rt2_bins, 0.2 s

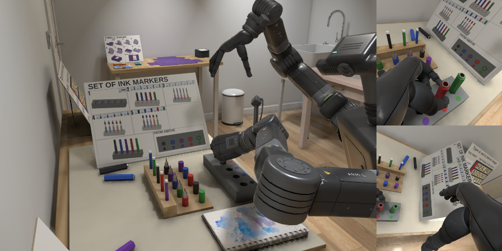R 499 -225 315, 0 0 -100, 100 0 0, 96, tips 15 -12 123, 21 106 124, 4 106 125, -13 107 122, -28 104 102. L 517 -102 95, 9 -74 -67, -99 -15 3, 14, tips 15 -26 124, 15 -67 125, 7 -44 66, -10 -41 58, -22 -40 53. Base. Camera 509 855 536, 11 -93 -35, -99 -12 -2

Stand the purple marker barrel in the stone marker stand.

0 128 128 128 128 128 128 0 128 128 128 128 128 128 128 128 128 128 128 128 128 128 128 127 139 132 128 128 127 209 128 129 128 128 127 128 128 128 128 128 128 131 128 128 128 128 128 128
